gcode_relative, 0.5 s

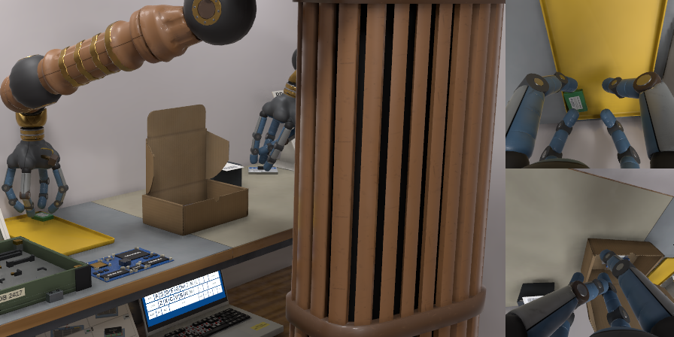R 595 -194 965, 17 30 -94, 29 89 34, 0, tips 0 27 160, 32 6 190, -1 36 190, -32 3 190. L 836 374 849, 0 0 -100, -82 57 0, 61, tips 0 40 179, 40 0 179, 0 -41 179, -40 0 179. Base. Camera -1118 915 1412, 83 -51 -23, -52 -85 1

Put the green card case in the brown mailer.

T1 G91 G1 X-0.2 Y-0.3 Z0.1
T2 G91 G1 X-1.8 Y-2.2 Z-20.3 A-0.2 B0.2 C3.9 S61.4
M100 (base) -0.3 0.0 0.0
